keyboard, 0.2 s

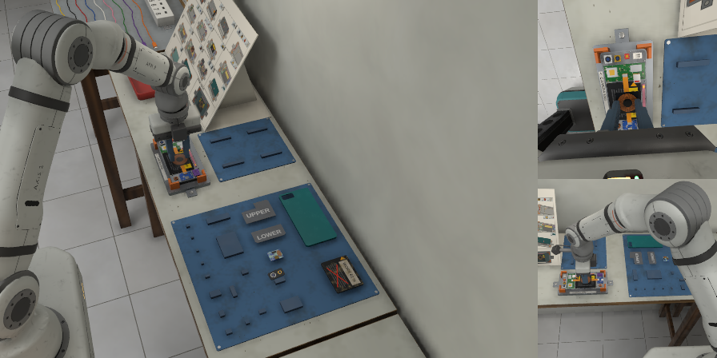R -202 921 993, -1 100 -1, 93 1 38, 26. Camera 965, 1 71 70, 100 -2 0

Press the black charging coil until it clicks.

> x6
